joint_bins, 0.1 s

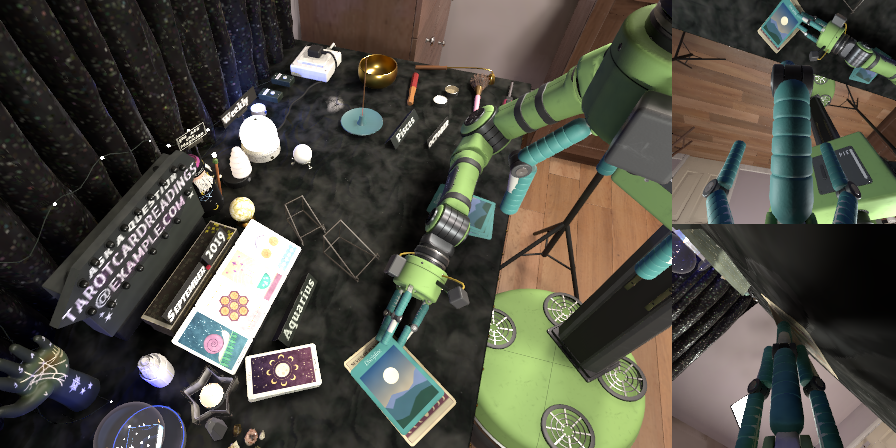R joints 16 39 -42 108 20 -26 117, 551 -91 26, 77 52 -37, -36 -13 -93, 28. L joints 144 -6 -132 41 -24 108 -144, 477 18 456, 0 0 -100, 0 -100 0, 102. Torso joints 650. Camera 733 127 715, -23 -56 -80, -91 40 -2

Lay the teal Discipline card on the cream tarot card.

123 130 130 132 127 128 129 70 128 128 128 128 128 128 128 255 128
